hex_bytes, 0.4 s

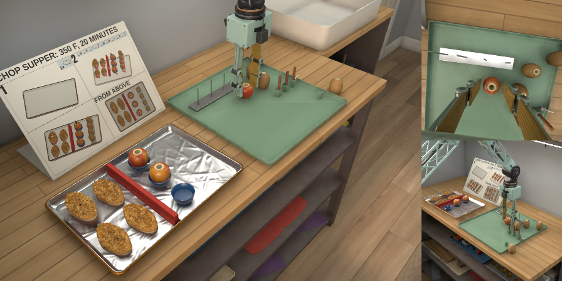R 111 674 1078, 1 100 0, 70 0 71, 68. Camera 728, -1 65 76, 100 1 0

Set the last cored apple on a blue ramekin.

80480183F8008008009D5
